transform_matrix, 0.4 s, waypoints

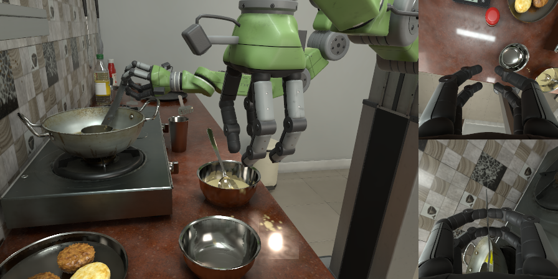R 741 -197 270, 97 -25 -3, -15 -48 -87, 0, tips 18 -7 129, 18 6 130, -18 7 130, -18 -7 131. L 549 454 300, 0 0 -100, 17 -99 0, 21, tips 18 18 146, 18 -19 147, -18 -19 147, -18 19 147. Camera 675 779 434, -20 -92 -35, -98 20 3
right matrix: -0.201 -0.145 0.969 0.741 -0.843 -0.477 -0.246 -0.197 0.498 -0.867 -0.026 0.270; gripper: 0.000; thumb: 0.018 -0.007 0.129; index: 0.018 0.006 0.130; middle: -0.018 0.007 0.130; ring: -0.018 -0.007 0.131
left matrix: 0.986 0.168 0.004 0.549 0.168 -0.986 -0.004 0.454 0.003 0.004 -1.000 0.300; gripper: 0.021; thumb: 0.018 0.018 0.146; index: 0.018 -0.019 0.147; middle: -0.018 -0.019 0.147; ring: -0.018 0.019 0.147

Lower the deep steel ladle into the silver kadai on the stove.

right matrix: -0.201 -0.145 0.969 0.742 -0.846 -0.473 -0.246 -0.197 0.494 -0.869 -0.028 0.261; thumb: 0.018 0.004 0.122; index: 0.018 -0.012 0.115; middle: -0.018 -0.013 0.115; ring: -0.018 0.015 0.114
left matrix: 0.986 0.168 0.003 0.549 0.168 -0.986 -0.004 0.454 0.002 0.005 -1.000 0.300; thumb: 0.018 0.019 0.146
